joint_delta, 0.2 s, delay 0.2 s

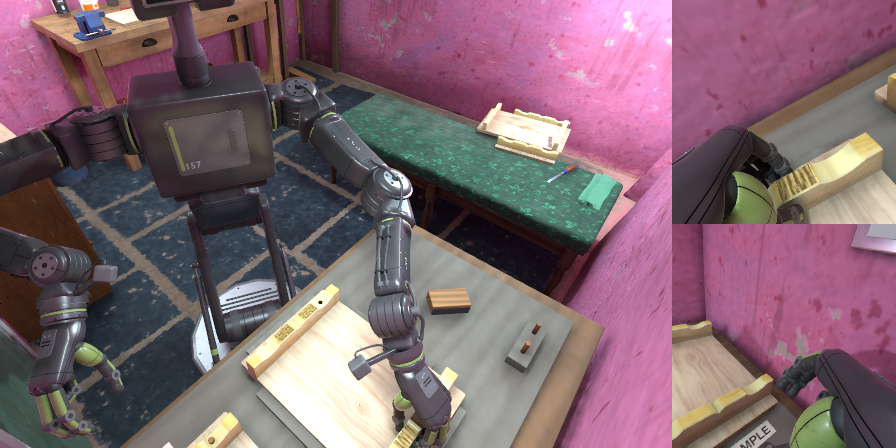R joints 97 61 -105 118 -148 60 -66, 563 -243 178, 41 30 -86, 84 -50 23, 56, tips 15 11 124, 23 82 125, 7 82 126, -10 40 66, -22 39 60. L joints 72 24 -71 52 43 -56 67, 725 220 64, 14 -20 -97, -89 -46 -4, 22, tips 14 -25 125, 21 -62 126, 4 -62 126, -12 -61 121, -28 -60 110. Torso joints 442. Base. Camera 910 17 797, -68 24 -69, 32 95 1

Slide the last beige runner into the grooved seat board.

R500500500501500501500501t500500500i500500500m500500500r500500500l500500500 L500502500504500498502535t501516500i500479499m500480500r500484500l500480500 B500500500
